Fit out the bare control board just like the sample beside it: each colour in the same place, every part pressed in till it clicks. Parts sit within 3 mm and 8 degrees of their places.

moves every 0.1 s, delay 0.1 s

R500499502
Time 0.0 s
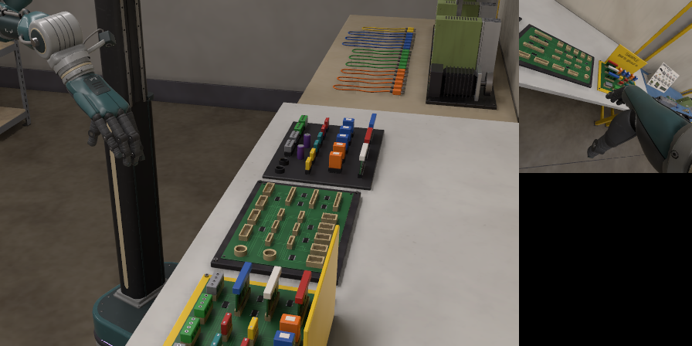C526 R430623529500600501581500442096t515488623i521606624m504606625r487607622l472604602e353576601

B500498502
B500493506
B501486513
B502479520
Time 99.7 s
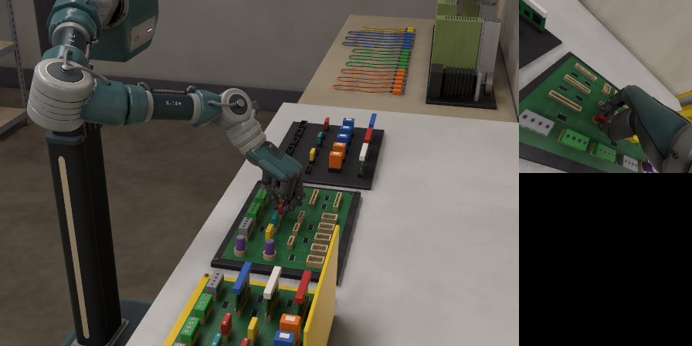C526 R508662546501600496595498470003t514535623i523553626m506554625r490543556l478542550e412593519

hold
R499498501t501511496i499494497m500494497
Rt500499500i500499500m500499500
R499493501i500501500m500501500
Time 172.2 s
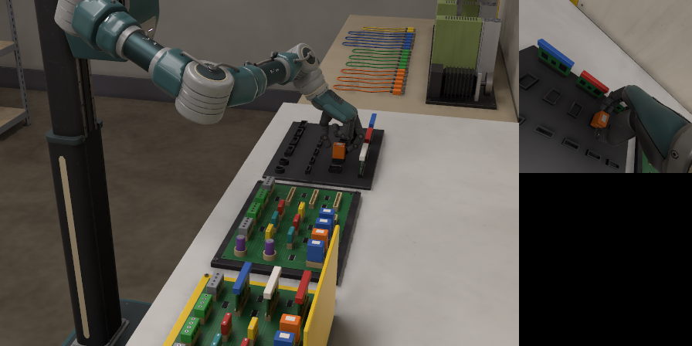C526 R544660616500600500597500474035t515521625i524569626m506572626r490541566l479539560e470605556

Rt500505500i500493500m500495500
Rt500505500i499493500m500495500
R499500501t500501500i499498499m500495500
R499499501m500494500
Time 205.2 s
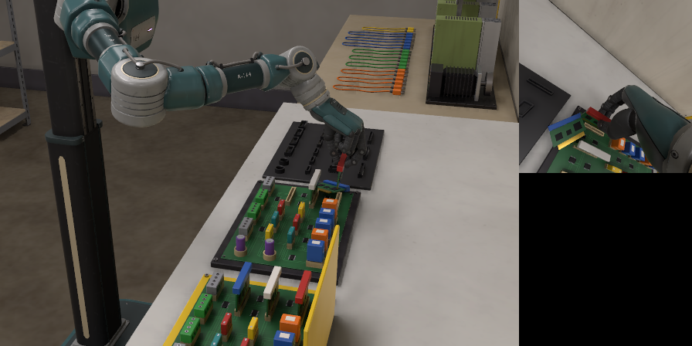C526 R539647564500600500597500474006t515536624i523557626m507557625r490542556l478541551e442596528

R498506496
hold
hold
hold
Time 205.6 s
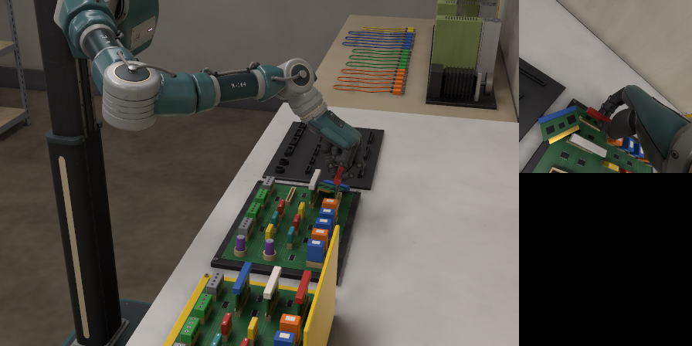C526 R538651560499600500597500474006t515536624i523557626m507557625r490542556l478541551e440597527

hold
R499500502
hold
R500500502
R500500502
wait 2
R498499501500499495500
R496499501499499491500
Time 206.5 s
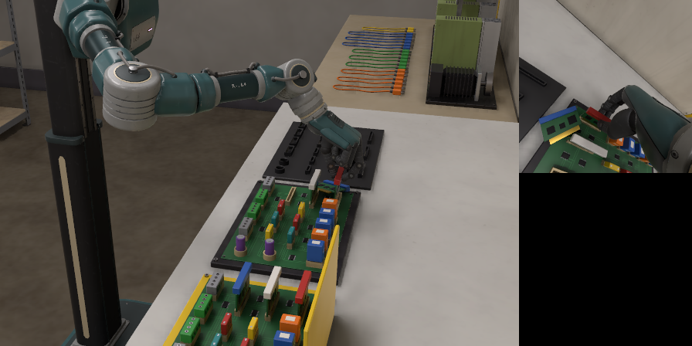C526 R538651560499600500597500474006t515536624i523557626m507557625r490542556l478541551e440597528

R496501502499499493500
R498503502
R500504502
R500503501
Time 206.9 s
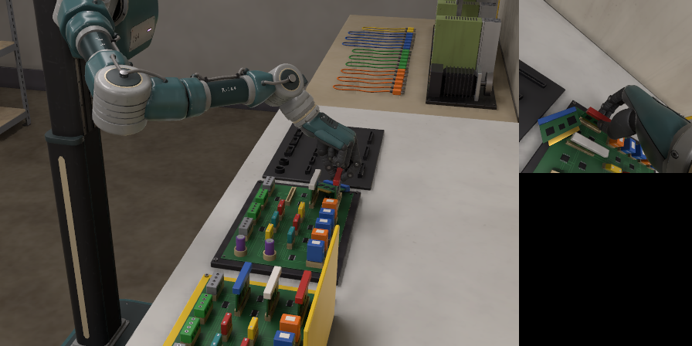C526 R537652560509600499597491476006t515536624i523557626m507557625r490542556l478541551e436598526

R499503501
R499505501
R499507501
R499510501
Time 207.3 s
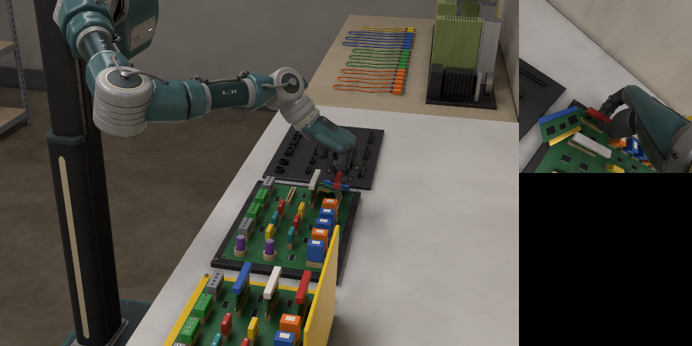C526 R538653560508600499597492476006t515536624i523557626m507557625r490542556l478541551e437599527

R499514501
R499516501
R498515500t502523491r500501499l500501500
R498511502
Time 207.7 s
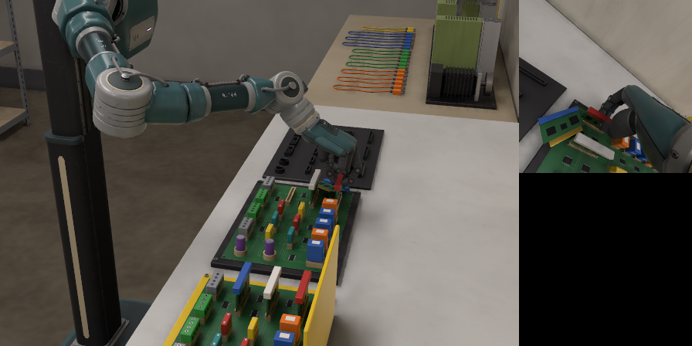C526 R538656560509600498596491475006t515536624i523557626m507557625r490542556l478541551e437600527

R497506502
R497502502
R498500502
R498498502e500497499
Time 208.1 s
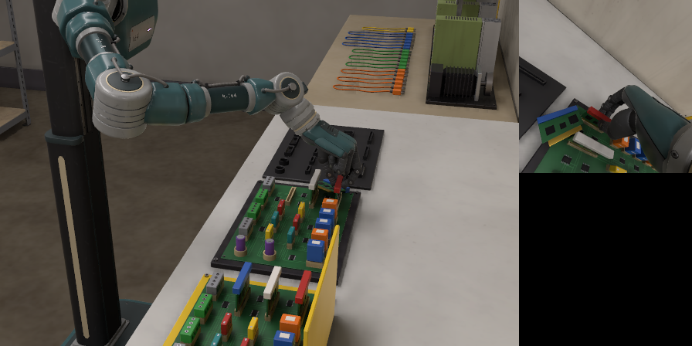C526 R538655560509600499597491475006t515536624i523557626m507557625r490543556l478542551e437600527

R498498503500500500500e500497499
Re500497499
hold
hold
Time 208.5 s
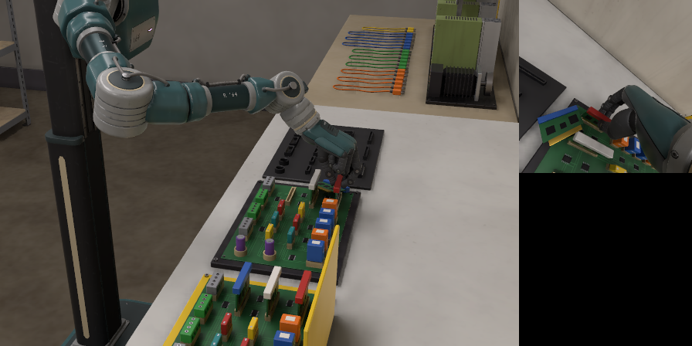C526 R538655560508600499597492475006t515536624i523557626m507558625r490543556l478542551e437599527

R499500502t502518494i499491497m499492496
Rt501506498i500497499m500497499
R499498502t500499500i500501500m500501500
R499495502t500499500i499501500m500501500
R500490502t500499500i499502500m500502500
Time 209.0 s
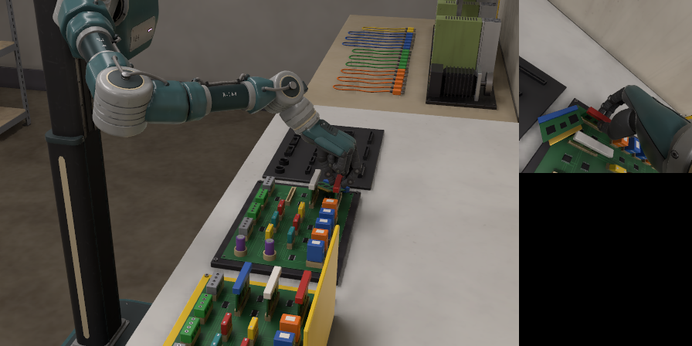C526 R538655560508600499597492475009t515535624i524558626m507558626r490543556l478542551e437599527

R500484501t500498500i500502500m500502500
R499477501t500495500i500506500m500505500r500499501l500499501
R498471501t500489500i500510500m500510500r500499502l500500503
R496464502t500488500i500512500m500512500r500498506l500499504
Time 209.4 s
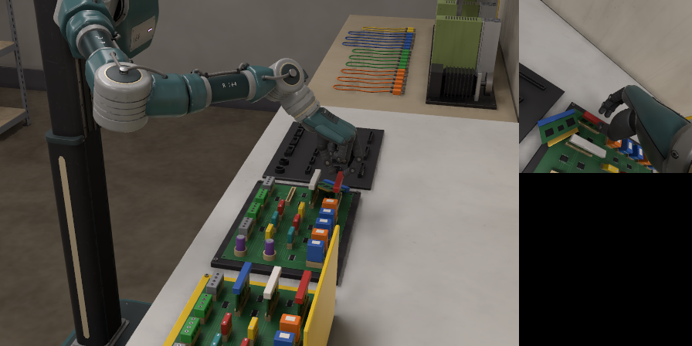C526 R538647560509600499597491475017t515531625i523563626m507563626r490542556l478541552e437597526

R491462503r500499504l502497504
R483462505r501498504l501498505
R477465507r500498503
R472471508r500499503e485485492
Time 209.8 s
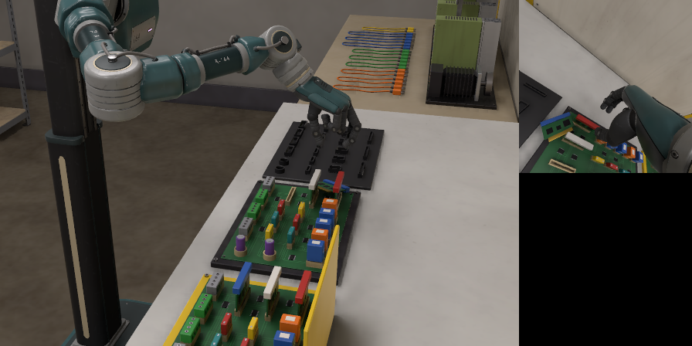C526 R533631561509600499597491475038t515520624i523573626m507573626r490540562l479539557e435591524

R470477509l500500502
R473485509r500501502
R479491507
R488496505l501500500
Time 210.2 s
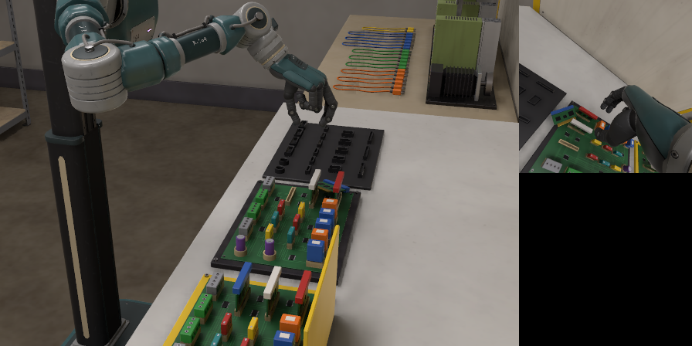C526 R522623564509600499596491475038t514520624i523573626m507573626r490539564l478539559e428586520

Rr500500501
hold
hold
hold
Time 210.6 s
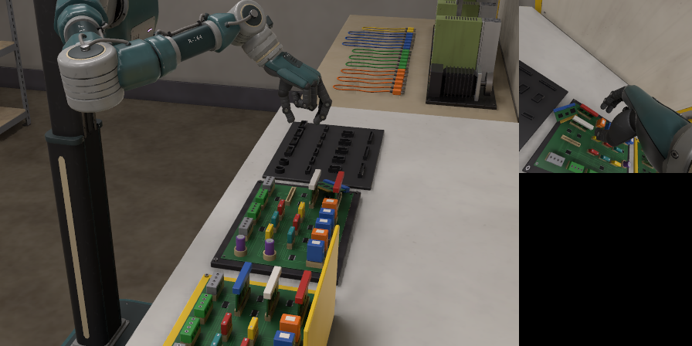C526 R519622565508600499597492475038t514520624i523573626m507573626r490540566l479539560e426586520

Rt501497501i500505501m499496498
Rt500487501i497515501m498482487
Rt500476500i495525499m499473469
Rt500473498i495525497m500476460
Rt500480497i494517496m501488467
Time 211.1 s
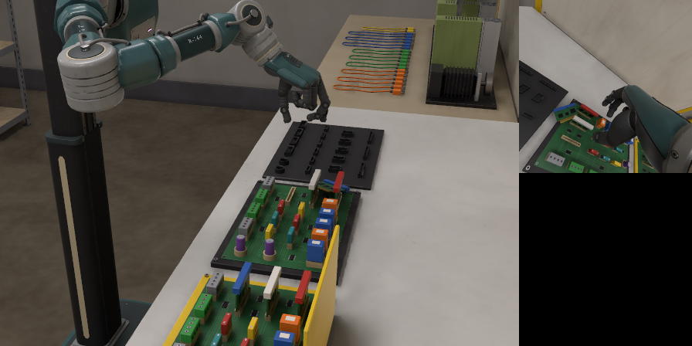C526 R519622565508600499597492475049t515508626i521588627m505555611r490540566l479539560e426586520

Ri496508498
Rm501498493
Rm500500495
Rm500501496
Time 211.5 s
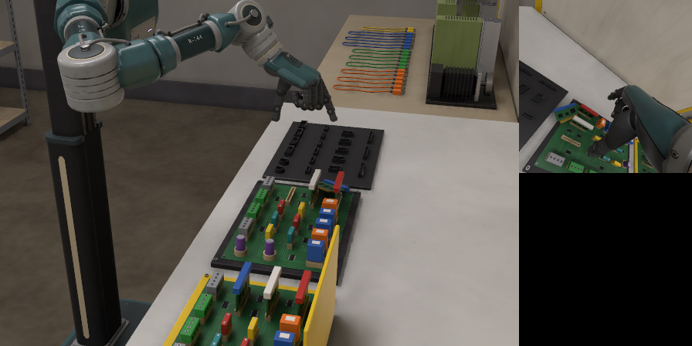C526 R519622565508600499597492475071t515488623i515606624m506543578r490540566l479539560e426586520

hold
hold
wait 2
R501499503498502501500t500508502i500498501
R503499504496504502500i500496502
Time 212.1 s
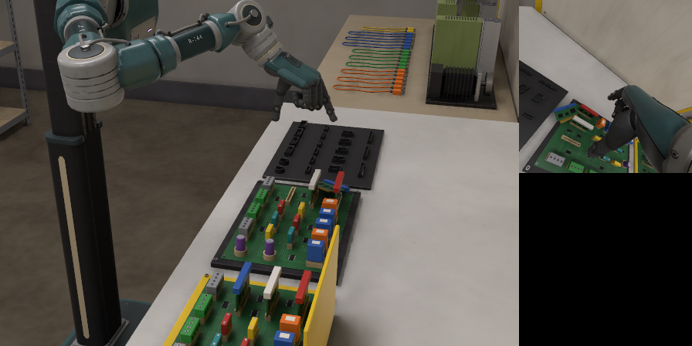C526 R519622565508600499597492475071t515488623i515606624m506544574r490540566l479539560e426586520

R506500507494506503500i500496501
R509500509492508505500i500495501
R511500511490510506500i500499500
R511500512488512507500t500506501i500497501m500500499r500501499l500500499
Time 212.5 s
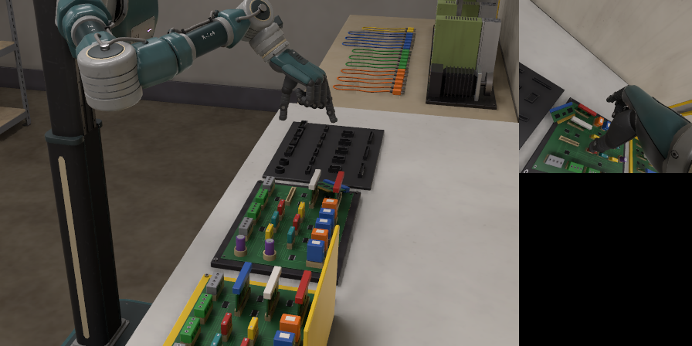C526 R522622567503600491594494468060t515496625i515598626m506544574r490540566l479539560e436586523

R511501512488512507500t501500500i500504499m501500500r500501500l500499500
R511502511488511506500t501501500i500503499l500500501
R511508511488511507500t500509501i500493501m500500498r500500499l500500499
R511516511488512507500t500520501i500482502m500500497r500500497l501500497
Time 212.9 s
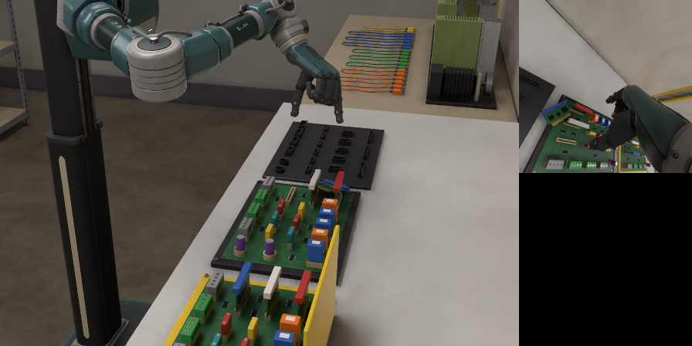C526 R527623570490596474588496453057t515498625i515597626m507544574r490541566l479539560e454586533

R512525511488512506500t501523500i501481501m500500497l501500497e532503531
R512534511489511506500t500490498i500513497m500500502r500500502l500500501e530497531
R512538511489511507500t500497499i499511498r500500502l500500502e530496535
R511541511489511507500t499498498i499504496r500500502e530501541
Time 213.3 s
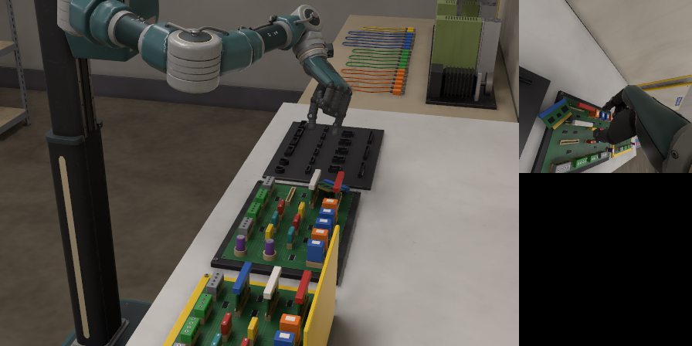C526 R531633574475589462579496439029t516515626i516576629m507544572r490540564l479539557e468586546

R512541511488512506500t500501499i500501497r500500501l500500501e528506546
R512541510489511506500t500492499i500507497e524517549
R510536509490510505500t500485500i500516499
R508531507492508504500
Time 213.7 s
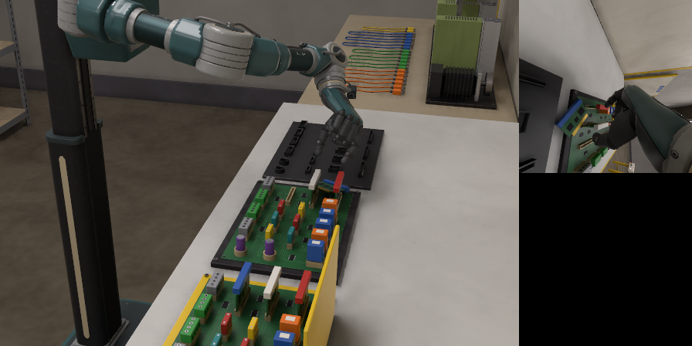C526 R536650578458578453567492427041t515508624i515586626m506544574r490540566l479539560e480589566

R505523505494505503500
R502514503497502501500
R499506502499501500500
R499501501
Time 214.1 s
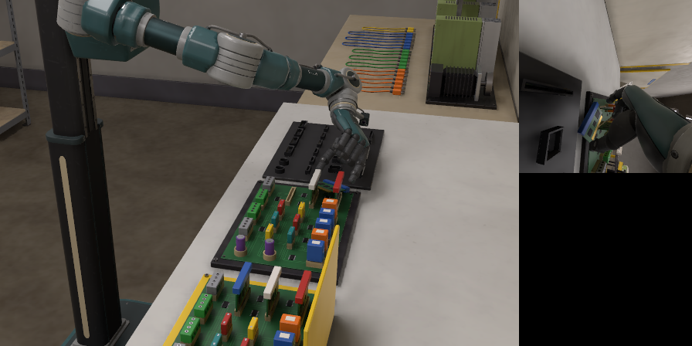C526 R539661580450571450561488422059t515496624i515597626m506544574r490540566l479539560e483597579

hold
hold
R499503502
R499507502499499500500
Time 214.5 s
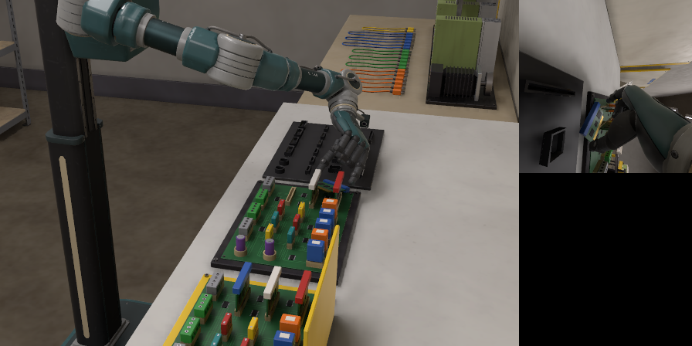C526 R539661580450571450561488422059t515496624i515597626m506544574r490540566l479539560e483597580

R499509502
R499508502
R499506501499500499500
R499504501
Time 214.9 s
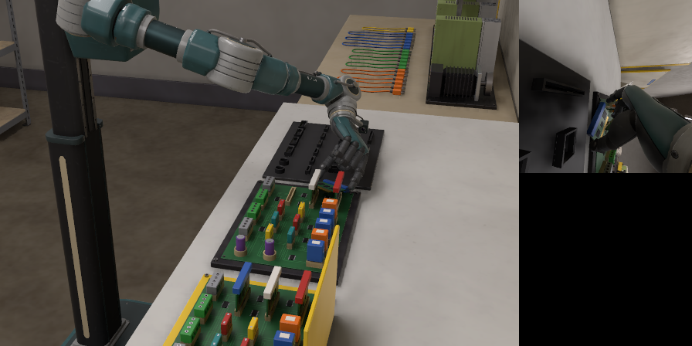C526 R539665580451571449562487422059t515496624i515597626m506544574r490540566l479539560e483600582

R499502501500500500500
hold
hold
R499501502t500503500i500498500
R499502502t500505500i500496500
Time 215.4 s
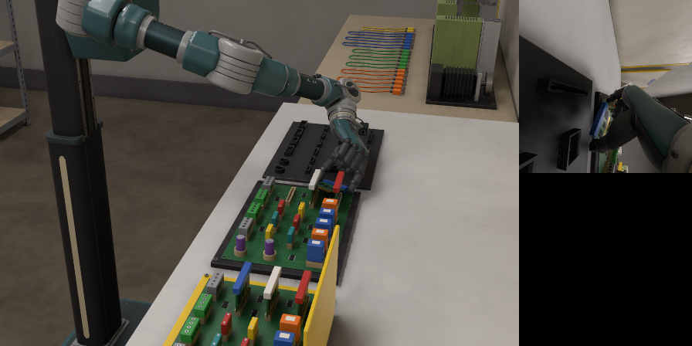C526 R539666580451571449561487422059t515496624i515597626m506544574r490540566l479539560e483601582

R499502501t500505500
R499502500t501506500i500496500
Rt502506500i500496499
Rt502505500i500496500
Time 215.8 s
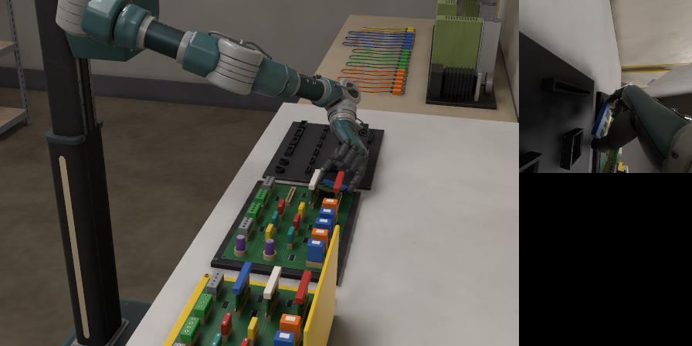C526 R539667580451571449561487422052t513501624i515593626m506544574r490540566l479539560e483601583

Rt502503500i500499500
Rt501508501i500493501m500500499r500500499l500500499
Rt502514501i501487501m500500497r500500497l501500497
Rt502516500i501485501
R499499501501500501500i501485500m500500497r500500497l501501497
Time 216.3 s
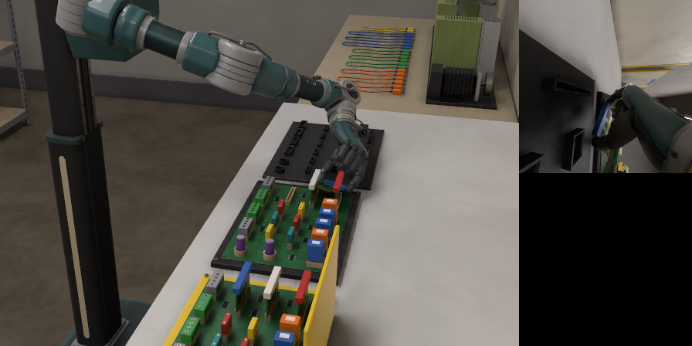C526 R539667580451571449562487422048t514504624i515591625m506544573r490540565l479539559e483601583

R499498501502501501500m500500497r500500497l501501497
R499498502503501502500t501515500m500500497
R499498503504501503500m500500497r500500497l500500498
R499497504504501503500m500500497r500500497l500500498
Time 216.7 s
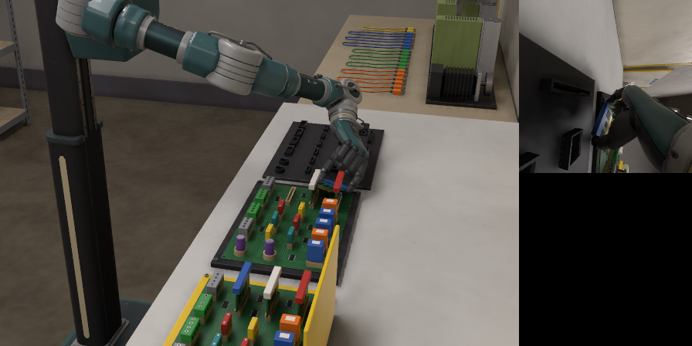C526 R539667580449571452561490421047t514505624i515591625m506544569r490540561l479540555e483601582

R500497504504501502500
R501497505503500502500m500500497r500501498l500501498
R503496505502500502500
R504492506
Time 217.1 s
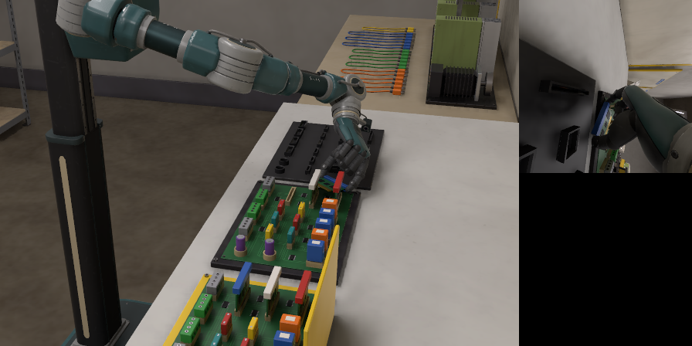C526 R539666582446572456561497420047t514505625i515591625m506544566r491540558l479540553e483600583

R504488506t500515499m500501498r499501499l500501499
R504485507
R504484508
R503489506r500501499
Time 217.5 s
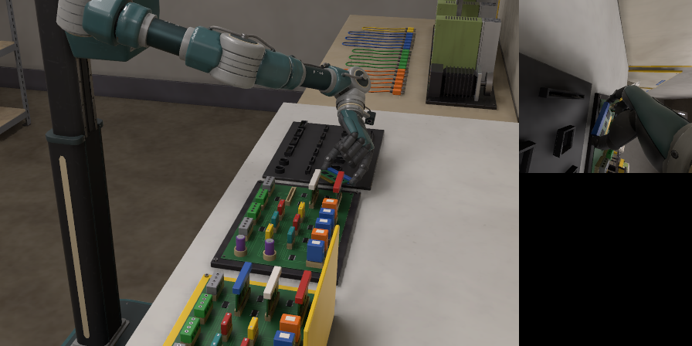C526 R541662584445571457560499420048t514505624i515591625m506545563r490542557l478541551e484598585

hold
hold
hold
R498499501
R498498501
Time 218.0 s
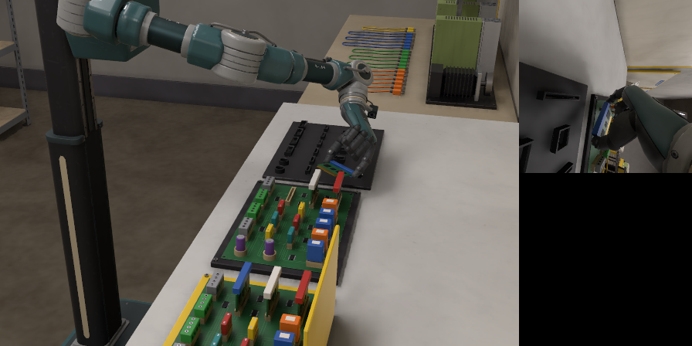C526 R542659585445571457560499420048t514505624i515591625m506545563r490542556l478541551e485597587

R497492500501501497500e502493494
R495485498501502494500
R492474496502504490500
R489467495503505487500
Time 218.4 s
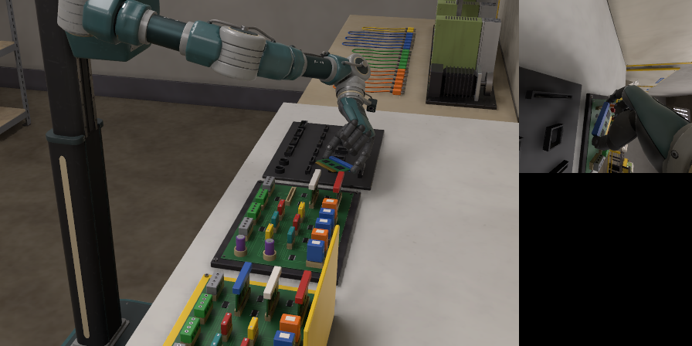C526 R541655585449575459559496419048t514505624i515591625m506545563r490542556l478541551e485594582

R488469494503506484500e492478466
R487479494503506483500e492475470
R487489494503507483500e492477475
R487496494504507483500e491480477
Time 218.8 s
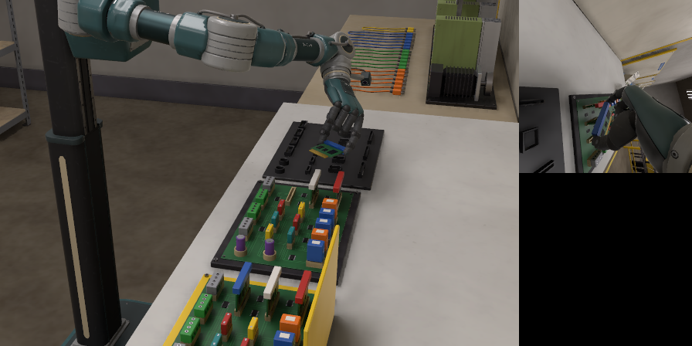C526 R537645582463586465551487415048t513505624i515591625m506545563r490542556l478541551e481585567

R487498494504506483500e491480480
R487499494503506483500e491480482
R487499495503507483500
R486499495504507484500
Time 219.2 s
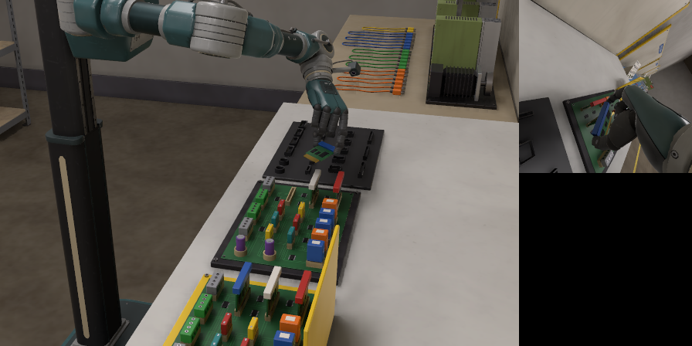C526 R533644579485595472539480410048t513505624i515591625m506545563r490542556l478541551e477576558

R486499494504506483500
R487500494503506483500
R487500495503506483500
R487500495503506483500
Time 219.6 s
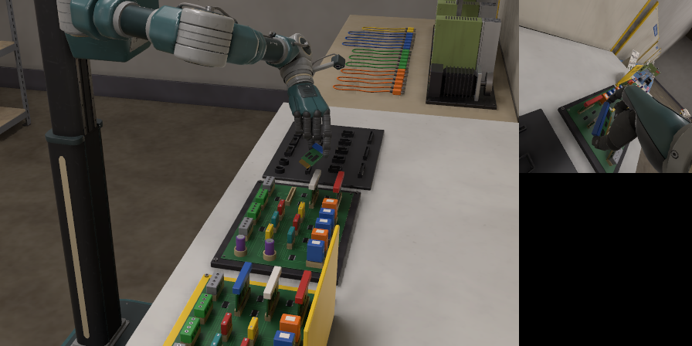C526 R528644576510597478522477405048t513505624i515591625m506545563r490542556l478541551e471577549

R486500494503507483500
R486500495504507483500e494484492
R487500495504506483500e493487492
R488499495503506483500
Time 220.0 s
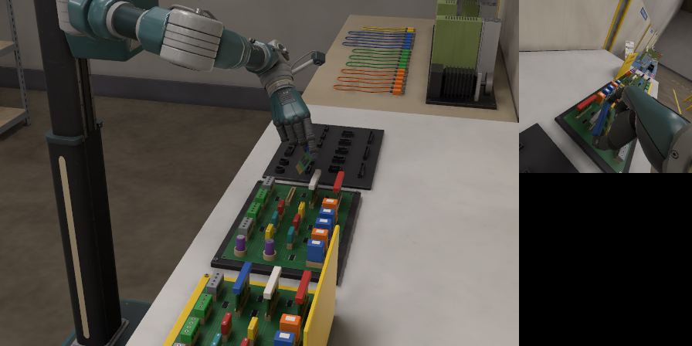C526 R523644573534592481507478403048t513505624i515591625m506545563r490542556l478541551e466577543

R486502494503507483500
R487500494503506483500e484521487
R487502496503506483500e477540485
R487502495503506482500e471552487
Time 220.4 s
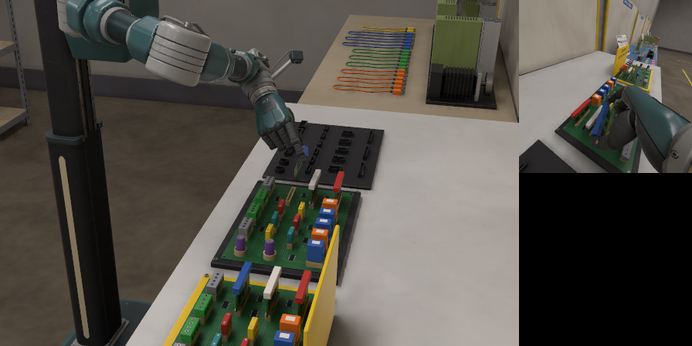C526 R518644571554582482493483402048t513505624i515591625m506545563r490542556l478541551e461581538

R487503494503506482500e466555489
R489505493504506482500e464551493
R490512495503506484500e465550499
R490517497502505486500e466549505
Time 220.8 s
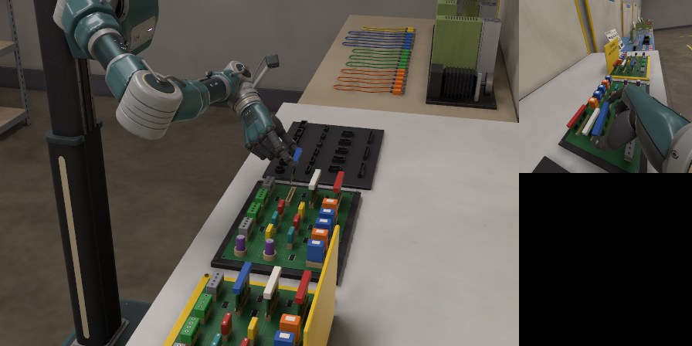C526 R514646568572567480481492402048t513505624i515591625m506545563r490542556l478541551e447603534

R492517499501504490500e474537506
R495513500500502494500e484521505
R498507501e492509503
hold
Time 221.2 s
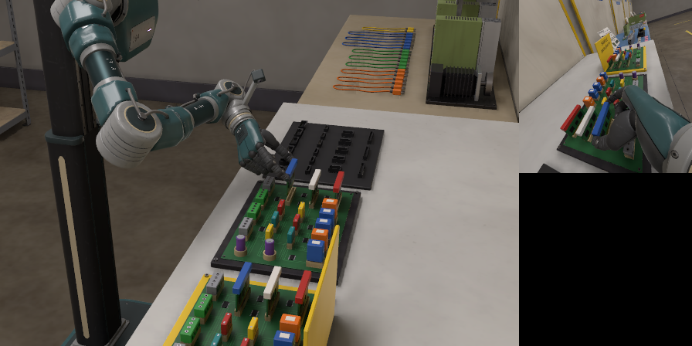C526 R512652567579558478475496403048t513505624i515591625m506545563r490542556l478541551e436619536

hold
hold
R500501502500500499500
R500502502e497505502
R500502502500500499500e495507502
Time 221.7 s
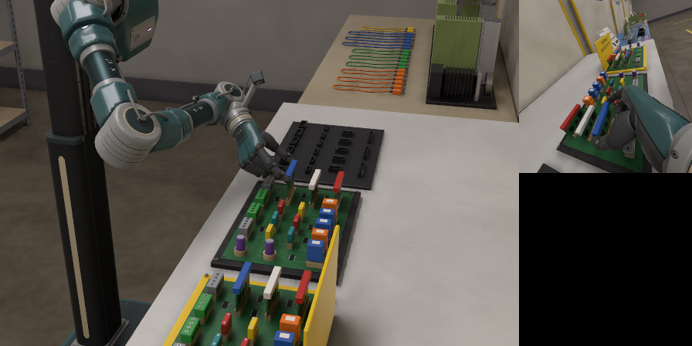C526 R512653567579557478475496403048t513505624i515591625m506545563r490542556l478541551e436620536

R499502501e495506502
R499502501e495506502
R500502501e495506502
R499502501e495506503
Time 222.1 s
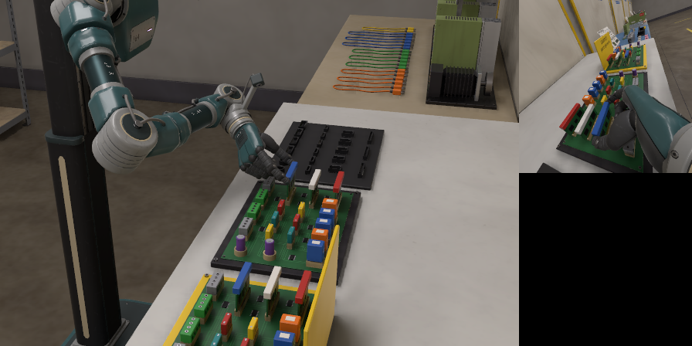C526 R512654567579557478475497403048t513505624i515591625m506545563r490542556l478541551e434623537

R499502501e495506503
R499503501e495506503
R499502501e495506503
R499502501
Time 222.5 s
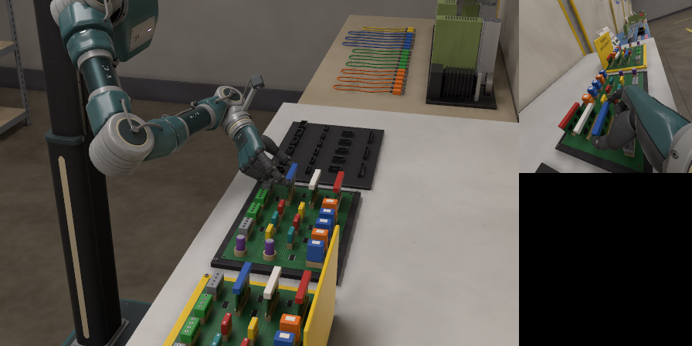C526 R512655567579556478475496403048t514505624i516591625m506545563r490542556l478541551e432626539

hold
hold
Rt501523499i501476499
Rt502530497i502469498e496505503
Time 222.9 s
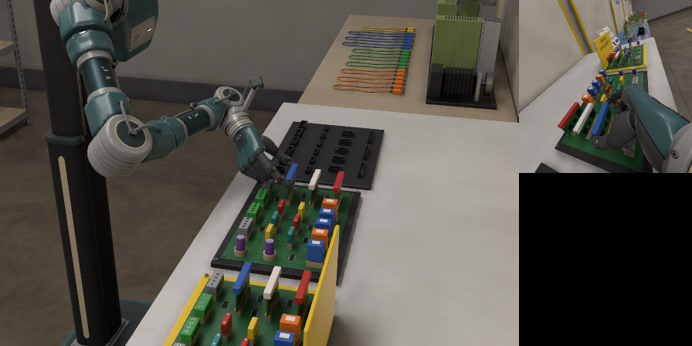C526 R512655567580556478475497403048t514505624i516591625m506545563r490542556l478541551e431626539

Ri502468497
R499502502t502532496i502467497e495507504
R500503502t501532496e494508504
R500506502e494507505
